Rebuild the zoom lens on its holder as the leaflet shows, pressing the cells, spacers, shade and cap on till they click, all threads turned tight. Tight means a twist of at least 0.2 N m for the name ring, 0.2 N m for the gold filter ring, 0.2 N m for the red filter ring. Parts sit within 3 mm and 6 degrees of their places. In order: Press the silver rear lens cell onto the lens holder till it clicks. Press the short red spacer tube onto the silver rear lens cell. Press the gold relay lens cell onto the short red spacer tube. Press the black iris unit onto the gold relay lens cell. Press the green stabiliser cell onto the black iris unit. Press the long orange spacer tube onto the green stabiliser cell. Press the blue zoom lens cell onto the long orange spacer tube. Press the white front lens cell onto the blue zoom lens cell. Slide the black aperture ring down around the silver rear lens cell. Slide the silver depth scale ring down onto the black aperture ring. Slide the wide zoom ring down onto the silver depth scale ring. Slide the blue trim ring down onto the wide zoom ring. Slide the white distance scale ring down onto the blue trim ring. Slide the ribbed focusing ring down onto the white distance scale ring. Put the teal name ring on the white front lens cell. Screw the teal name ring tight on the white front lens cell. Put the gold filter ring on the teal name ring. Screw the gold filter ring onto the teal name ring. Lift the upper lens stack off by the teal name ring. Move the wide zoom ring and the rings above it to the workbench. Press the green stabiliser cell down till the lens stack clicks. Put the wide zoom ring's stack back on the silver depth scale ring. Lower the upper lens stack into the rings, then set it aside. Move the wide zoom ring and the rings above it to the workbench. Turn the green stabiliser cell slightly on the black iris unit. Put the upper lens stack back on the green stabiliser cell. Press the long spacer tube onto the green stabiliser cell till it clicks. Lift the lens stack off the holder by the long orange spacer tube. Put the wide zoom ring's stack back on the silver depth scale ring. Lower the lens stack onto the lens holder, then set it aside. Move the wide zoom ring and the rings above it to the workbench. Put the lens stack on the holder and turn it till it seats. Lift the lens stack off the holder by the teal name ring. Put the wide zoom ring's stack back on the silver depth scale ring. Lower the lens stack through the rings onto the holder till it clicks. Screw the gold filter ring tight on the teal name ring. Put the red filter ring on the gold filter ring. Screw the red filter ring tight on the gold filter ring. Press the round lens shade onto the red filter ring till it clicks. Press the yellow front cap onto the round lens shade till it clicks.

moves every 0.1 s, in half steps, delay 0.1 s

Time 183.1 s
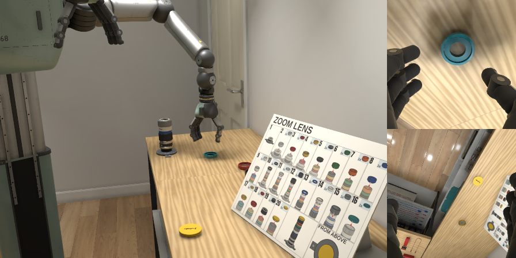C514 R435502500501600500577500564126t500425645i523574647m500574647r477574647e358422497 L509609642499600500588501452074t500546645i523456647m500454647r477455646e466480673

L502530500
L496506501
L497496503501500498500
hold
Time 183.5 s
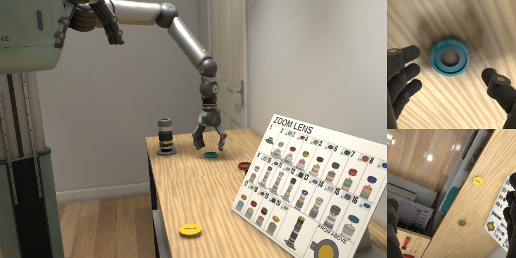C514 R435502500501600500577500564126t500425645i523574647m500574647r477574647e358422497 L510615641499600500588501453074t500546645i523456647m500454647r477455646e469485669

hold
hold
hold
hold
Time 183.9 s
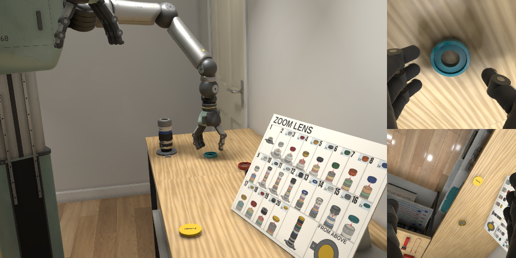C514 R435503500501600500577500564126t500425645i523574647m500574647r477574647e358422498 L510615641500600500588501452074t500546645i523456647m500454647r477455646e469485669

L498496500
hold
hold
hold
L499522502500502498500t500499500i500502500r500502501
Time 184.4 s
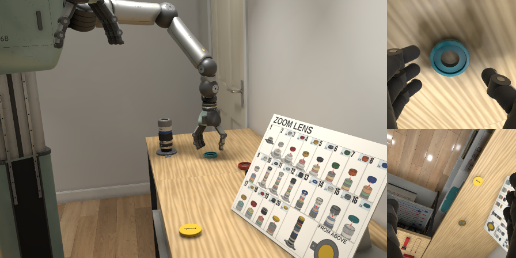C514 R435502500501600500577500564126t500425645i523574647m500574647r477574647e358422497 L510615641500600500588500453074t500546645i523456647m500454647r477455646e469485669

L499542504t500496500i500504500m500504500r500504501
L497538503i500505500r500505500
L496522501t500496500m500504500
L496508501498500500500t500499500i500501500m500500499r500500499
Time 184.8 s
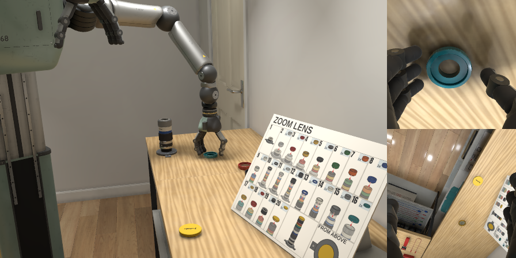C514 R435502500501600500577500564126t500425645i523574647m500574647r477574647e358422498 L511622642500600500588500452070t500544645i523458647m500457647r477458647e471489666

L496500501t500495500i500503500m500502500r500502500
Lt500499500i500501500m500501500r500501500
Lt500498500
Lt500494499i500504500m500504500r500504500
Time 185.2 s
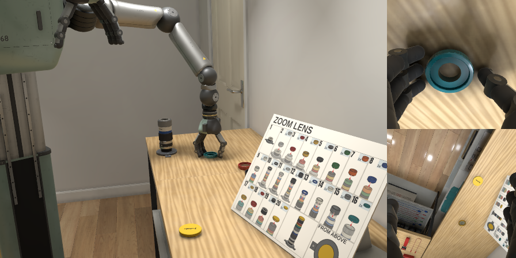C514 R435502500501600500577500564126t500425645i523574647m500574647r477574647e358422497 L511623642500600499588500452066t500541645i523461647m500458647r477460646e471490666

Lt500497500i500503500m500503500r500503500
Lt500494500i500506500m500506500r500506500
Lt500493500i500508500m500508500r500508500
Lt500495500i500505500m500510500r500505500
Lt500499500i500505500m500501500r500505500
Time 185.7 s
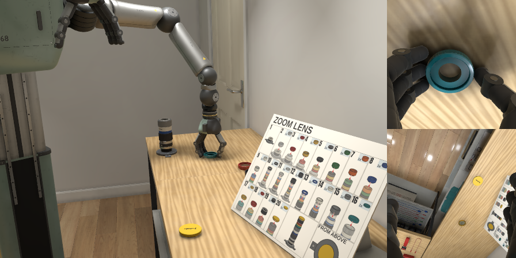C514 R435502500500600500577500564126t500425645i523574647m500574647r477574647e358422498 L510623642500600499588500452054t500536645i523466647m500464647r477466647e471490666

Li500505500r500505500
Lt500494499i500503499m500503499r500502500
Lt500488498i500504499m500507499r500504499
Lt500483496i500506498m500510498r500506498
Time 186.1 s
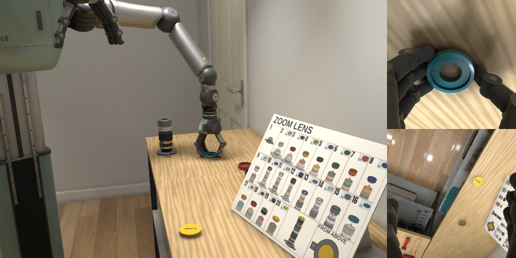C514 R435502500501600500577500564126t500425645i523574647m500574647r477574647e358422498 L511623642500600499588500452053t500535645i523472647m500464647r477471647e471490666

Lm500510498
Lt500484496i500507499m500512498r500508499
Lm500513498
hold
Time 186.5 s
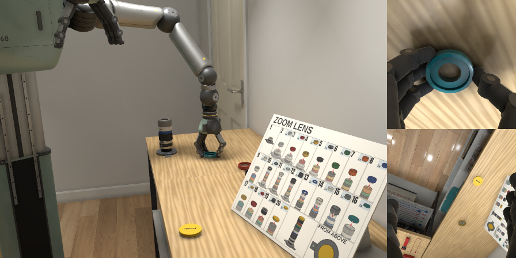C514 R435502500500600500577500564126t500425645i523574647m500574647r477574647e358422497 L511623642500600499588500452050t500532645i523473646m500464647r477472646e471490666

L496492501r500507498
L494464501
L488434503500502500500
L463414511500508500500
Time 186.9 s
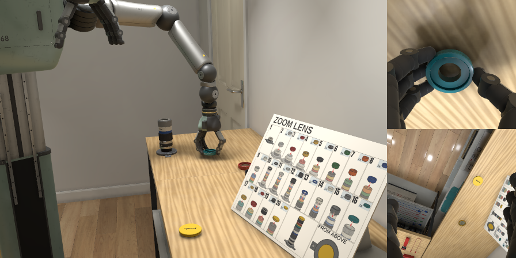C514 R435503500500600500577500564126t500425645i523574647m500574647r477574647e358422498 L510618642500600500588500452050t500532645i523473646m500465647r477472646e470488667

L439406519500512500500
L425406524500514500500e442434557
L425408524500516500500e431438557
L425412524498516500500
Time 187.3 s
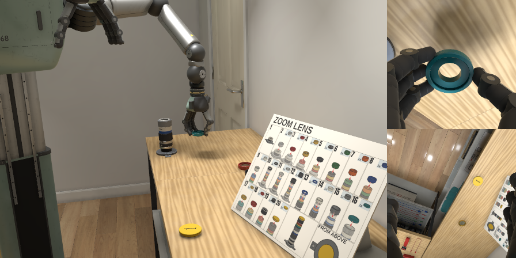C514 R435502500500600500577500564126t500425645i523574647m500574647r477574647e358422497 L498598646501600500583499444050t500532645i523473646m500465647r477472646e459473679

L422416527499516502500
L412424529500518502500
L405436531500520500500
L401456532498520500500e415448524
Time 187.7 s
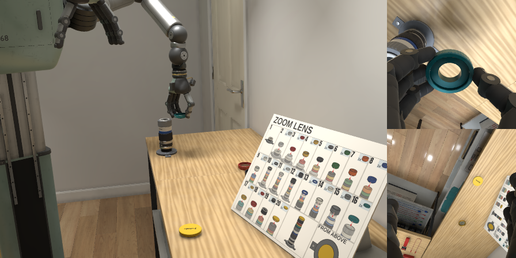C514 R435503500500600500577500564126t500425645i523574647m500574647r477574647e358422498 L480581653501600500574499433050t500532645i523473646m500465647r477472646e442458689

L403474531499520502500e424460518
L420486525500518500500
L439492521500512500500
L467496510499506502500
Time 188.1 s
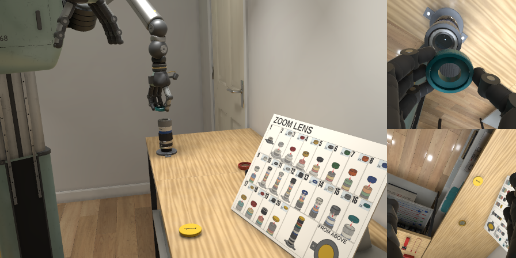C514 R435502500501600500577500564126t500425645i523574647m500574647r477574647e358422498 L461576659501600500564499423050t500532645i523473646m500465647r477472646e425448693

hold
L498498500
hold
hold
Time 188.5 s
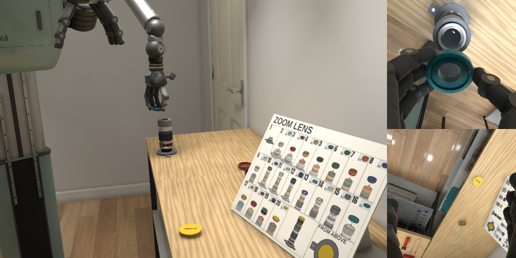C514 R435503500500600500577500564126t500425645i523574647m500574647r477574647e358422498 L459576660500600499563500422050t500532645i523473646m500465647r477472646e422446693

hold
L494498501
L494498501
hold
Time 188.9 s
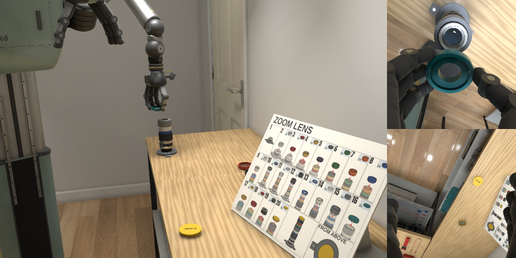C514 R435502500501600500577500564126t500425645i523574647m500574647r477574647e358422498 L458575660500600499563500422050t500532645i523473646m500465647r477472646e422446693

hold
hold
L508504508501500498500
L520512516
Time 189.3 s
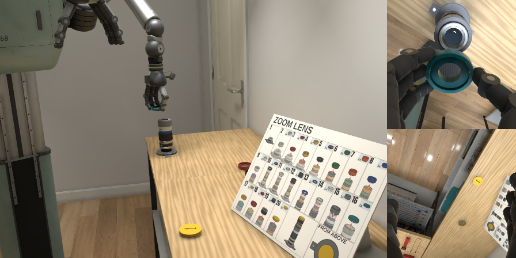C514 R435502500500600500577500564126t500425645i523574647m500574647r477574647e358422498 L459576660500600500563500422050t500532645i523473646m500465647r477472646e422446693

L523522517
L520526514
L513528509
L503526505
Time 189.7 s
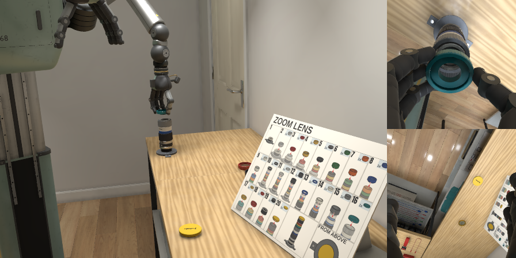C514 R435502500501600500577500564126t500425645i523574647m500574647r477574647e358422498 L463580663500600500563500422050t500532645i523473646m500465647r477472646e426449693

L499520502
L496514501
L498510499
L498508500e505512503
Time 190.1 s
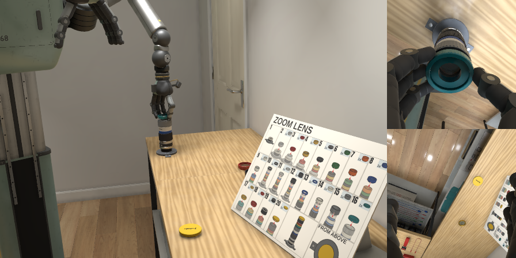C514 R435502500501600500577500564126t500425645i523574647m500574647r477574647e358422497 L464586664500600500563500422050t500532645i523473646m500465647r477472646e430452693

L498506500
L498504500
hold
hold
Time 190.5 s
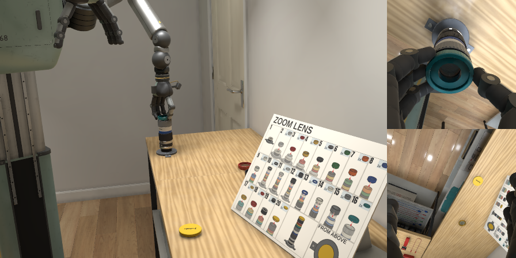C514 R435502500501600500577500564126t500425645i523574647m500574647r477574647e358422498 L464587664500600500563500422050t500532645i523473646m500465647r477472646e430454693

L496504501500516500500
L496504501500536500500
L496502501500562498500e511496493
L496502501500582498500
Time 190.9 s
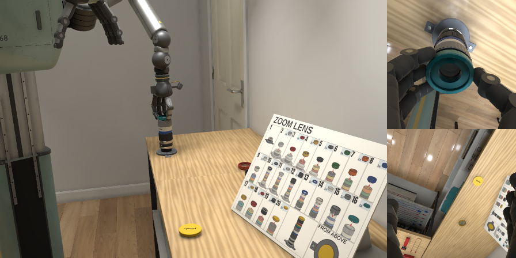C514 R435503500501600500577500564126t500425645i523574647m500574647r477574647e358422498 L464587664500600500547500412050t500533645i523473646m500465647r477472646e431453693

L496504501500592500500e515494492
L496502501500588500500
L497502503500554500500
hold
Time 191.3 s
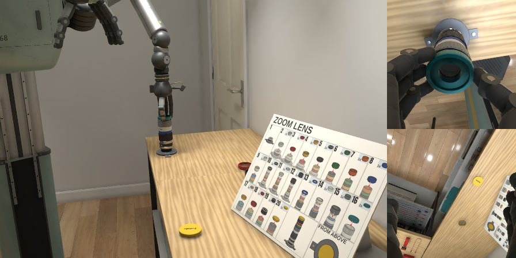C514 R435503500501600500577500564126t500425645i523574647m500574647r477574647e358422498 L464587663500600501487501401050t500533645i523473646m500465647r477472646e433451691

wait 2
L496502501t500492499i500503499m500506500r500503500
L496502501500498500500t500499500i500501500m500501500r500501500
Lt500501500i500499500m500499500r500499500
hold
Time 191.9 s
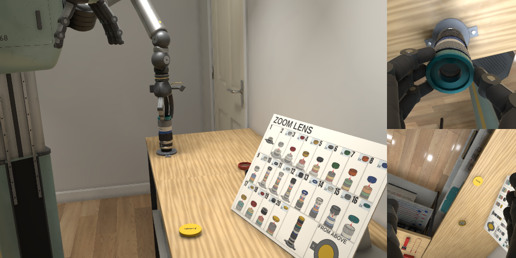C514 R435502500501600500577500564126t500425645i523574647m500574647r477574647e358422498 L464587663500600501484501401051t500533645i523473646m500464647r477472646e434450691

Lt500501500i500498500m500499500r500499500
Lm500499500r500498500
Lt500504500i500494500m500495500r500494500
Lt500509500i500488500m500492500r500489500
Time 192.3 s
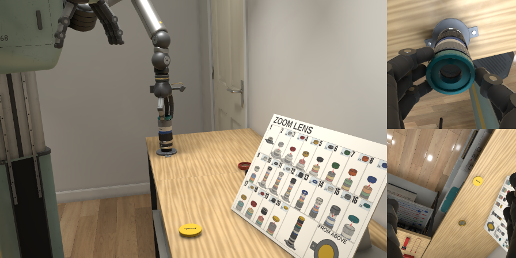C514 R435502500500600500577500564126t500425645i523574647m500574647r477574647e358422498 L464587664500600501485501401055t500536645i523471646m500463647r477470646e434451691

Lt500510500
Lt500505500i500492500m500497500
hold
L498498499500494498500t500501500i500496500m500499500r500496501
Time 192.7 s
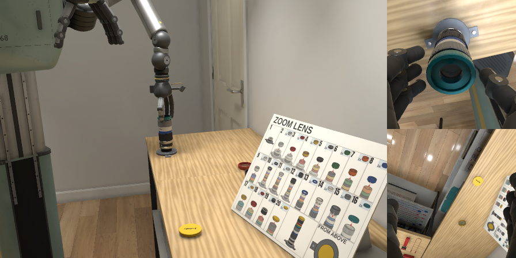C514 R435502500501600500577500564126t500425645i523574647m500574647r477574647e358422497 L464587664500600501485501401069t500543645i523460646m500456647r477460646e434451691

L498498499500478498500m500500499
L498498500500458500500m500501500
L498498500500432500500m500501500r500499500e492514508
L498500499500414500500
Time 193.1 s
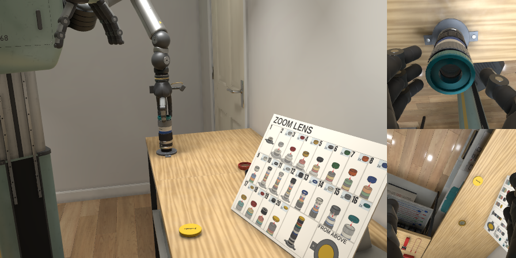C514 R435502500501600500577500564126t500425645i523574647m500574647r477574647e358422497 L464587663501600500509500400070t500544645i523457646m500457646r477457647e434451691

L496500501500408500500
L498498500500408500500e486514511
L498498500500408500500
L498498500500406500500
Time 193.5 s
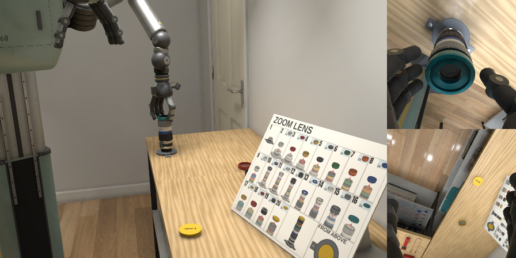C514 R435502500501600500577500564126t500425645i523574647m500574647r477574647e358422498 L464587664501600500564500423069t500544645i523457646m500457647r477457647e430454693

L496498501500406500500e490516509
L498498500500406500500
L496498501500406500500e488516509
L496498501500406500500
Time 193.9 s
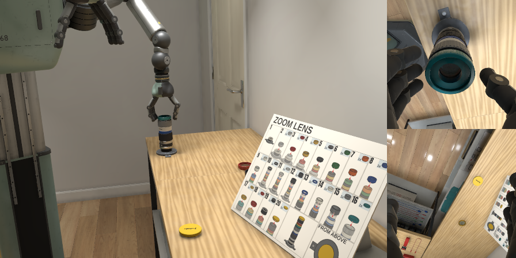C514 R435502500501600500577500564126t500425645i523574647m500574647r477574647e358422498 L464587664501600500600499493069t500544645i523457646m500457647r477457647e428457695

L496498501500406500500e491516506
L496500501500406500500
L496500501500406500500e488520509
L498498500500420500500
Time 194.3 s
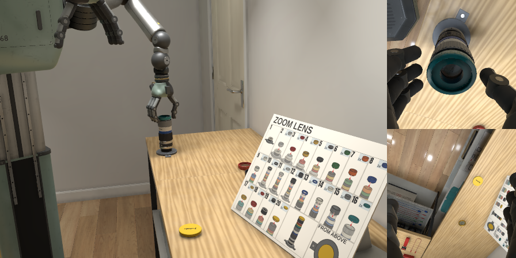C514 R435502500501600500577500564126t500425645i523574647m500574647r477574647e358422498 L464587664501600501580499560069t500544645i523457646m500457647r477457647e425460697

L498498500500456500500
hold
L496498499
hold
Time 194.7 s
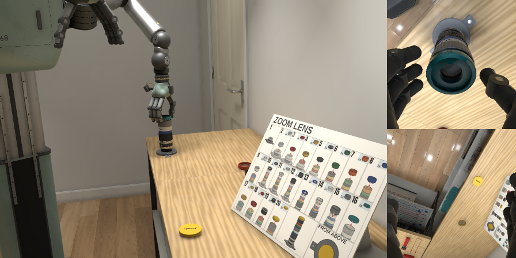C514 R435502500501600500577500564126t500425645i523574647m500574647r477574647e358422498 L464587664501600501560499580069t500544645i523457646m500457647r477457647e423462698

L496498501500494500500
L497498503500480500500
L497498503500458500500
L495498503500432500500e487514507
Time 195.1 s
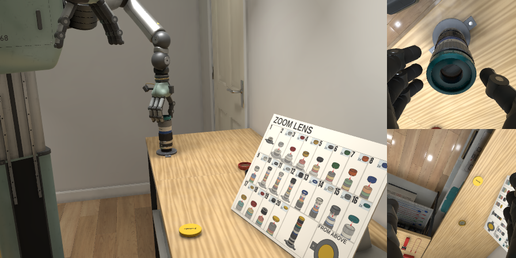C514 R435502500501600500577500564126t500425645i523574647m500574647r477574647e358422498 L464587664501600501550499586069t500544645i523457646m500457647r477457647e423462698

L494498501500414500500
L496498499498408500500e491518504
L496498499500406500500
L498498500500406500500e487518507
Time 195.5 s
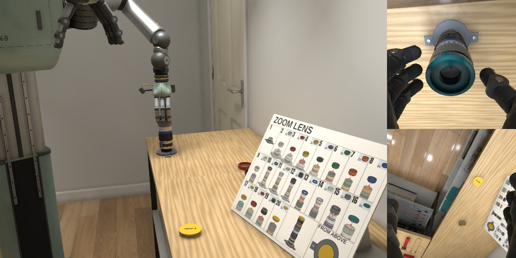C514 R435503500501600500577500564126t500425645i523574647m500574647r477574647e358422498 L463587664501600500487500599069t500544645i523457646m500457647r477457647e420465699

L498498499500408500500
L496498499500408500500e491522504
L496498499500408500500
L496498499500406500500e491520504
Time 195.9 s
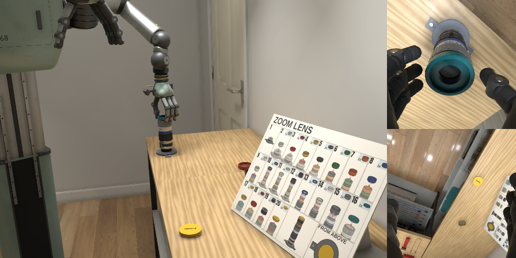C514 R435503500500600500577500564126t500425645i523574647m500574647r477574647e358422497 L463587664501600500432500573069t500544645i523457646m500457647r477457647e417469701

L496498499500404500500
L498500499500406500500e491522504
L500498498500406500500t500498500i500502500m500502500r500503500
L498498499500406500500t500496500r500502500
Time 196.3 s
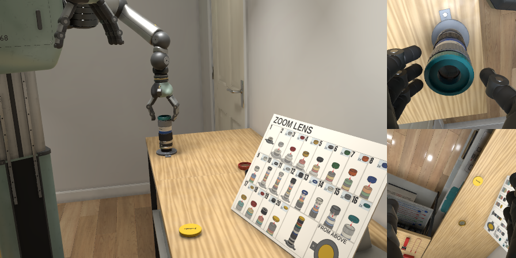C514 R435503500501600500577500564126t500425645i523574647m500574647r477574647e358422497 L463587664501600500400501501069t500544645i523457646m500457647r477457647e415473702

L498498499500422500500t500499500i500501500m500501500r500501500e496520501
L498498500500460500500t500498500i500501500m500501500r500501500
L498498500500488500500t500500499i500501500m500501500
Lt500500499
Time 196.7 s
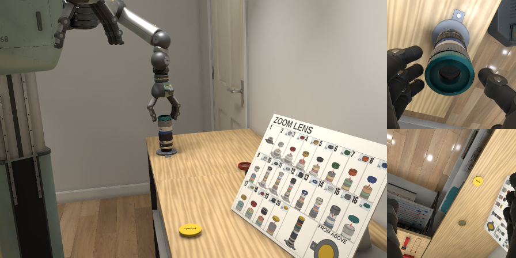C514 R435503500501600500577500564126t500425645i523574647m500574647r477574647e358423498 L463587664501600500409501458066t500542645i523458646m500458647r477459647e413476702

Lt500501500
hold
hold
L498498500
hold
Lt500499500
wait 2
L498496500t500497500i500503500m500503500r500503500
L498492500500502500500t500494500i500506500m500506500r500506500
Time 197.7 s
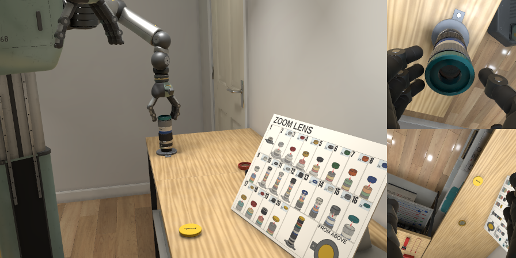C514 R435502500501600500577500564126t500425645i523574647m500574647r477574647e358422498 L463587664501600501409501457066t500542645i523459646m500459647r477459647e413476702

L496494501500504500500t500491500i500509500m500509500r500509500
Lt500489500i500511500m500511500r500511500
L496498501500502500500t500499500i500501500m500501500r500501500
L496498501500506500500t500496499i500500499m500502499r500500499
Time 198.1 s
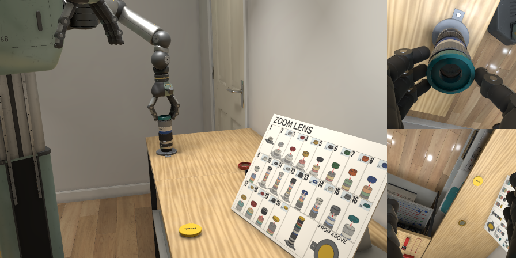C514 R435502500501600500577500564126t500425645i523574647m500574647r477574647e358422498 L464586664500600501409501459052t500535645i523469647m500465647r477469647e413476702

L498498500500514500500t500491498i500501500m500506499r500501499
L498498500500528500500t500487497i500504499m500508499r500505499
L496498501498560499500
L496498501498590499500t500486497i500507499m500514498r500507499e506484499
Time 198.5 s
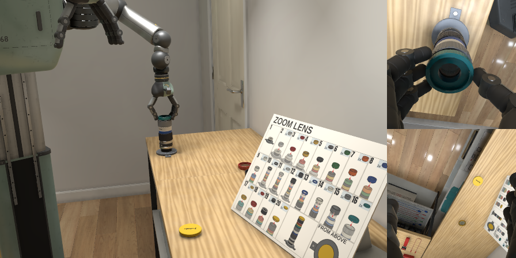C514 R435502500501600500577500564126t500425645i523574647m500574647r477574647e358422498 L463587664500600501403500476051t500533644i523470646m500464647r477470646e414474702

L498500500500604498500t500486497r500507499
L498500500500608498500m500516497e517486494
L498498500500606500500t500486497
L498498500500606500500e517484494
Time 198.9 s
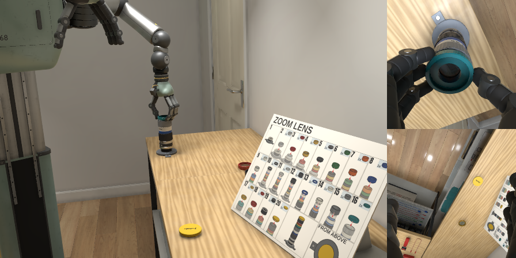C514 R435503500500600500577500564126t500425645i523574647m500574647r477574647e358422497 L463587664501600500414501552050t500532644i523472646m500464647r477471646e416470701

L499500502500606498500
L499498502500606498500e517482492
L498498500500606500500
L498498500500606500500e517486494
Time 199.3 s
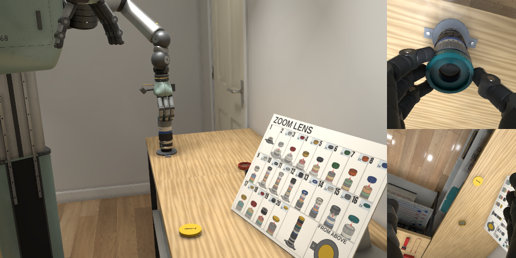C514 R435503500501600500577500564126t500425645i523574647m500574647r477574647e358422498 L464587664501600500478500598050t500532644i523473646m500465647r477472646e419466700

L498498500500606498500
L498498500500608498500e515484492
L498498499500608500500
L498498499500608500500e519486491
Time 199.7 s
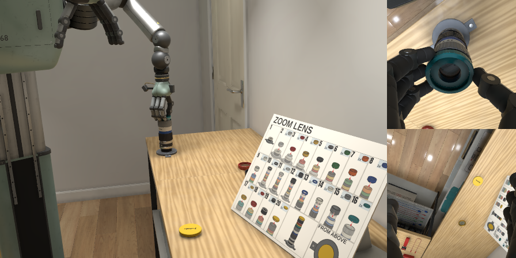C514 R435503500500600500577500564126t500425645i523574647m500574647r477574647e358422497 L464587664500600500556499583050t500532644i523473646m500465647r477472646e422462698

L498498499500606498500
L498498499500606498500e515486492
L498498499500604500500
L498498499500606500500e518486490
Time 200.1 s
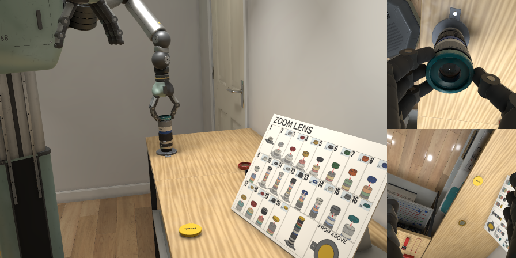C514 R435502500500600500577500564126t500425645i523574647m500574647r477574647e358422497 L464587664501600500598499518050t500533644i523473646m500465647r477472646e425458696

L498498499500608500500
L496498499500606498500e514486490
L496498499500606498500
L496498499500606500500e513488493
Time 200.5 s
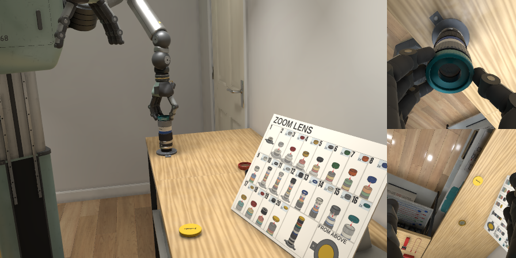C514 R435502500501600500577500564126t500425645i523574647m500574647r477574647e358422498 L464587664501600501581500441050t500533644i523473646m500465647r477472646e429455694

L496498499500606500500
L496498499500608500500
L496498499500608500500e514488490
L496498501500600500500
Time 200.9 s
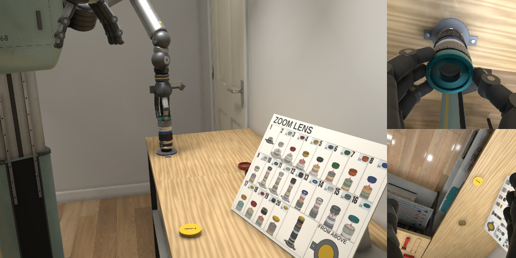C514 R435502500501600500577500564126t500425645i523574647m500574647r477574647e358422497 L464587663500600501513501401050t500533644i523473646m500465647r477472646e433452692

L496498501500562498500
L496498501500522500500
hold
hold
